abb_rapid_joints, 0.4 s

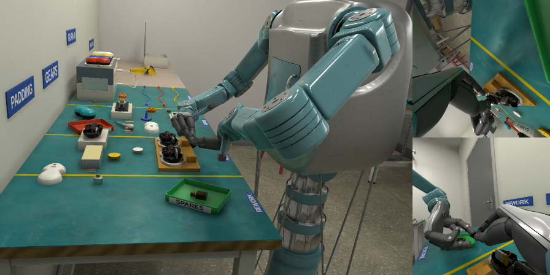R joints 19 45 -47 101 141 -36 -59, 357 -60 91, -25 85 -47, 72 49 49, 0, tips 15 44 124, 17 55 126, 6 45 63. L joints 65 37 -106 125 15 -23 -62, 338 -42 86, 71 -64 -32, 70 56 43, 6, tips 15 -32 123, 15 -63 125, 6 -42 72. Torso joints 323. Base. Camera 528 940 431, -20 -93 -31, -98 18 9
T_ROB_R: MoveAbsJ [18.8,45.4,-47.1,101.1,140.9,-35.8,-58.9], vmax, fine, tool0;
T_ROB_R: g_MoveTo 0.0;
T_ROB_R: Set_thumb [14.8,44.2,123.8];
T_ROB_R: Set_index [16.7,55.4,126.2];
T_ROB_R: Set_middle [6.4,44.7,62.6];
T_ROB_L: MoveAbsJ [65.2,37.5,-105.9,124.6,15.3,-23.2,-61.6], vmax, fine, tool0;
T_ROB_L: g_MoveTo 5.6;
T_ROB_L: Set_thumb [15.3,-31.6,123.2];
T_ROB_L: Set_index [15.2,-62.6,125.4];
T_ROB_L: Set_middle [6.3,-42.0,71.6];
Set_torso [323.2];
Set_base [0.0,0.0,0.0];

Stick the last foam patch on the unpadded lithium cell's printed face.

T_ROB_R: MoveAbsJ [18.7,45.5,-47.2,101.0,140.8,-36.0,-59.0], vmax, fine, tool0;
T_ROB_R: Set_thumb [16.3,52.3,120.8];
T_ROB_R: Set_index [18.5,42.6,121.6];
T_ROB_R: Set_middle [6.4,44.7,62.5];
T_ROB_L: MoveAbsJ [64.8,37.9,-105.7,125.0,14.8,-23.5,-61.6], vmax, fine, tool0;
T_ROB_L: g_MoveTo 15.6;
T_ROB_L: Set_thumb [14.3,-21.4,126.2];
T_ROB_L: Set_index [14.8,-62.9,124.8];
T_ROB_L: Set_middle [6.3,-43.0,73.6];
Set_base [0.1,0.0,0.0];
